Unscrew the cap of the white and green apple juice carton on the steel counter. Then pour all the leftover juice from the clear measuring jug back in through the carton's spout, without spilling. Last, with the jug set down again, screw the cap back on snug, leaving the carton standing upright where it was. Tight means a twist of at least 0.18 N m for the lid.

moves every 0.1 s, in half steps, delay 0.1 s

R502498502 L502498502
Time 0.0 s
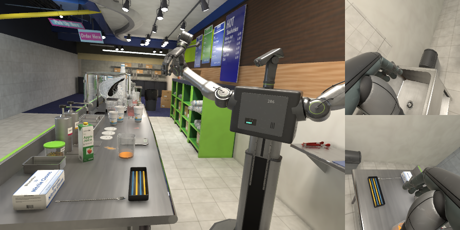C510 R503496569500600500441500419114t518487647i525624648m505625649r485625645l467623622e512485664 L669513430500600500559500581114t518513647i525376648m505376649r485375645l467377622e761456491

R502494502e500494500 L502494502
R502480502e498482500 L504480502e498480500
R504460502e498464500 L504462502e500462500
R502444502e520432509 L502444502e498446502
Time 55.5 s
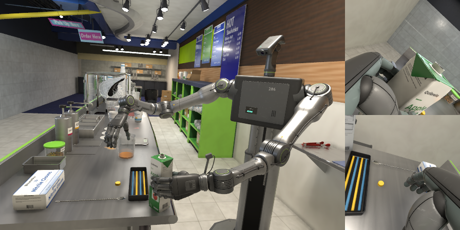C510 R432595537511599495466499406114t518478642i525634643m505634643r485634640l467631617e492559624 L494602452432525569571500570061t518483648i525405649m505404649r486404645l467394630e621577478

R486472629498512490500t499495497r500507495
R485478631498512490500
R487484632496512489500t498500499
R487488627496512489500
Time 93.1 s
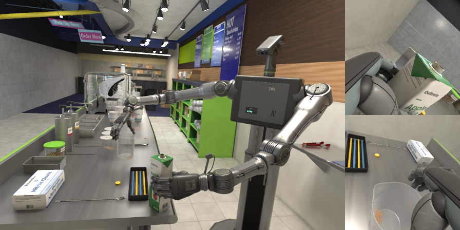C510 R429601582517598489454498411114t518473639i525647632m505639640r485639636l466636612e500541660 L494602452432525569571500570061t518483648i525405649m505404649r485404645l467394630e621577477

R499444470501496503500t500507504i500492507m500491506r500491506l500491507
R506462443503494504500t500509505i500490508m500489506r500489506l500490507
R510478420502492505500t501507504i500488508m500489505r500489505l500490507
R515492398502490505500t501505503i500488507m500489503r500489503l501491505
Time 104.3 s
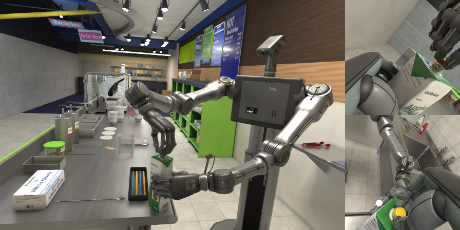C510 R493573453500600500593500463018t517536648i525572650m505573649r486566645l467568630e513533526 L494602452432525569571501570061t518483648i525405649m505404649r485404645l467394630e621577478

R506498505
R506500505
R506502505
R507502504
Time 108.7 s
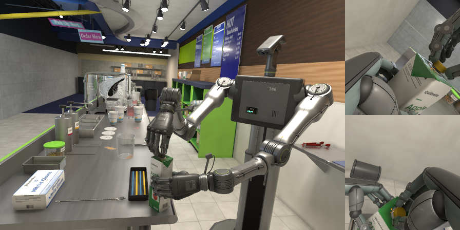C510 R494575452500600499466499406018t517536649i525571650m505573649r486566645l467568630e522573541 L494602452432525569571501570061t518483648i525405649m505404649r485404645l467394630e620577478

R504502502502550501500
R502502501502550501500
R502502501502552501500
R502502501502552501500
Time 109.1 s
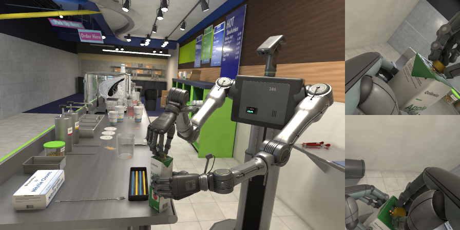C510 R493575452500600499441499420018t518536649i525571650m505573649r486566645l467568630e528575537 L494602452432525569571501570061t518483648i525405649m505404649r485404645l467394630e620577478

R504502502502552501500
R504502502502552501500
R504502502502552501500
R502502501502552501500
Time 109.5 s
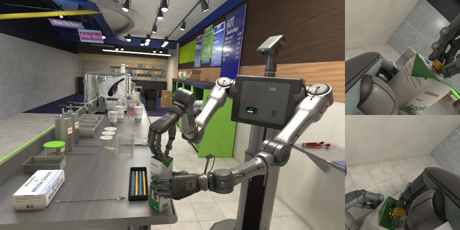C510 R493575452500600499420499440018t518536649i525571650m505573649r486566645l467568630e534575532 L494602452432525569571501570061t518483648i525405649m505404649r485404645l467394630e620577478

R502502501502552501500
R502502501501552498500
R504502502500552500500t501520494
R503502504502542501500
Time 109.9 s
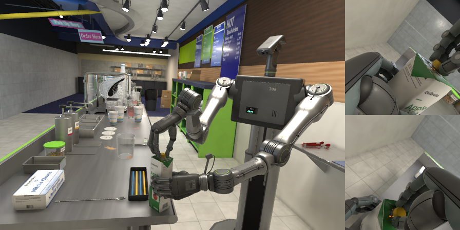C510 R493575452500600500406500466018t518536649i525571650m505573649r486566645l467568630e539573527 L494602452432525569571501570061t518483648i525405649m505404649r485404645l467394630e620577478

R503502504502528501500
hold
hold
hold
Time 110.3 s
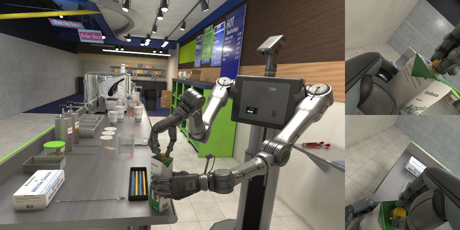C510 R493575452499600500401499484018t517536649i525571650m505573649r486566645l467568630e541571524 L494602452432525569571501570061t518483648i525405649m505404649r485404645l467394630e620577478

hold
R504498502500500500500
hold
hold
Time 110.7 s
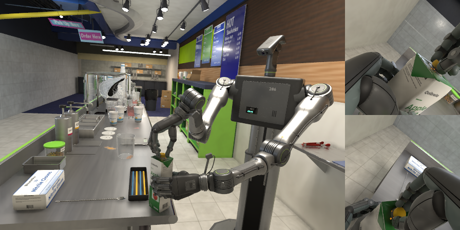C510 R493575452499600500401499484018t517536649i525571650m505573649r486566645l467568630e541571524 L494602452432525569571501570061t518483648i525405649m505404649r485404645l467394630e620577478

hold
R504498502
hold
hold
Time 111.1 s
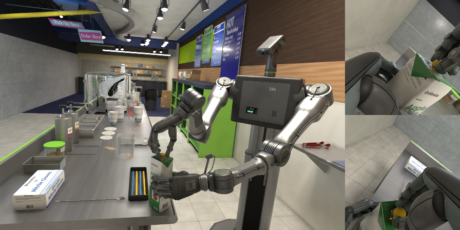C510 R493575452499600499401499484018t517536649i525571650m505573649r486566645l467568630e541571524 L494602452432525569571501570061t518483648i525405649m505404649r485404645l467394630e620577478

hold
Rt501514497i500490497m500495498
Rt500504499i500497499m500499499
Rt500499500i500501500m500501500
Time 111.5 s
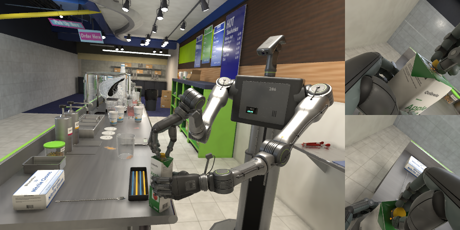C510 R493575452499600500401499484018t517536649i525571650m505573649r486566645l467568630e541571524 L494602452432525569571501570061t518483648i525405649m505404649r485404645l467394630e620577478

Rr500501500l500501500
Rt500499500i499501500m500501500r500502500l500502500
Rm500501500
Rt500497500i500503500m500503500r500504500l500504500
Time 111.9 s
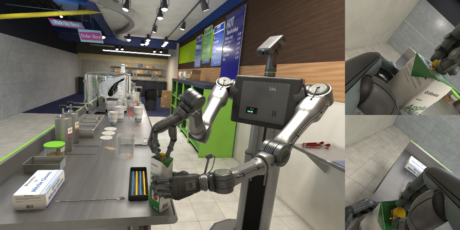C510 R493575452499600500401499484022t517534649i525573650m505574649r486567645l467568630e541571524 L494602452432525569571501570061t518483648i525405649m505404649r485404645l467394630e620577478

Rt500494499i500509499m500507500r500509500l500508500
Rt500493499i500513499m500509500r500509499l498515500
Rt500492499i500512499m500511500r500514500l500514500
Rt501495500i500506500m500507500r500511500l501512500
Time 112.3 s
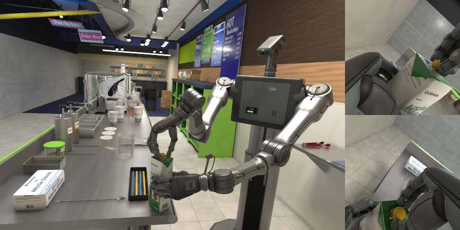C510 R493576452500600500401500484034t517529648i525581650m505581649r486575644l466577630e541571524 L494602452432525569571501570061t518483648i525405649m505404649r485404645l467394630e620577478

Rt501498500m500503500r500509501l502507500
Ri500499500
Rm500499500
hold
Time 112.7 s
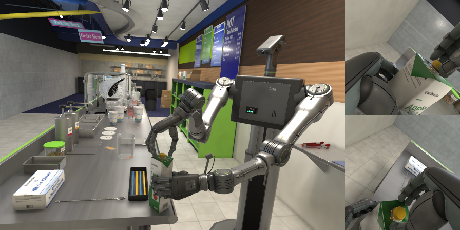C510 R493575452500600500401499484045t518524648i525587649m505587649r486586645l467589630e541571524 L494602452432525569571501570061t518483648i525405649m505404649r485404645l467394630e620577478

hold
hold
hold
R500498500
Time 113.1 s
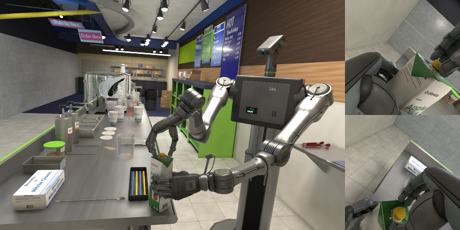C510 R493575452500600500401499484044t518525648i525587649m505587649r486587645l468590630e541571524 L494602452432525569571501570061t518483648i525405649m505404649r485404645l467394630e620577478

R498498499
hold
hold
hold
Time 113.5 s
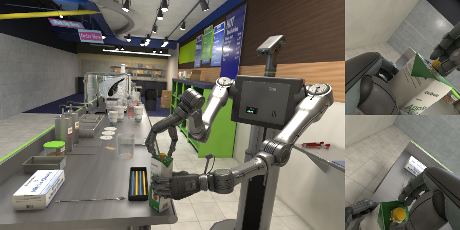C510 R492575452500600500401499484044t518525648i525587649m505587649r486587645l468590630e541570524 L494602452432525569571501570061t518483648i525405649m505404649r485404645l467394630e620577478

Rr500499500
Rt500504500i500496500m500496500r500496500l500497500
Ri500498500m500499500l500495500
Rt501513498i500493499m500496499
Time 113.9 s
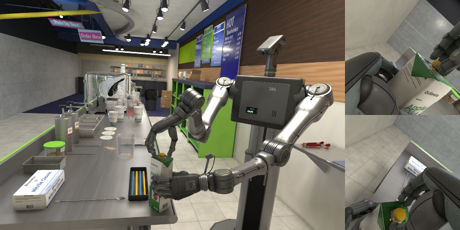C510 R492575451500600500401499484043t518525648i525586649m505586649r486586645l468589630e541570524 L494602452432525569571501570061t518483648i525405649m505404649r485404645l467394630e620577478

Rt500501500i500498500m500498500l500499500
Rt500504499i500497499l500499500
Rt500510498i500495499m500497500r500495500l500496500
R503500504503500499500t501517496i500491498m500495499r500499500l500499500
